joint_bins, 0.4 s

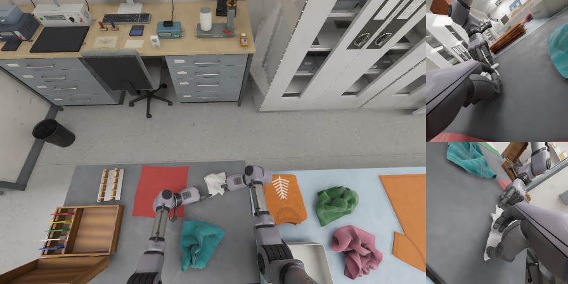R joints 3 -6 77 37 -83 -112, 370 -105 817, 15 11 -98, -24 97 7, 43, tips 15 17 124, 23 75 125, 5 76 125, -11 40 66, -27 37 60. L joints -8 -2 76 62 -64 -100, 318 67 787, 11 -35 -93, -28 89 -36, 0, tips 33 -78 94, 26 -110 121, 5 -40 64, -11 -37 59, -27 -37 55. Torso joints 647. Base. Camera 220 -2 1737, 41 -1 -91, -3 -100 0

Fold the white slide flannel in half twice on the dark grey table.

131 134 124 134 127 127 115 128 129 129 128 128 128 128 128 128 128 128 128 128 128 128 131 122 125 122 130 129 0 128 128 128 128 128 128 128 128 128 128 128 128 128 128 128 128 128 128 128
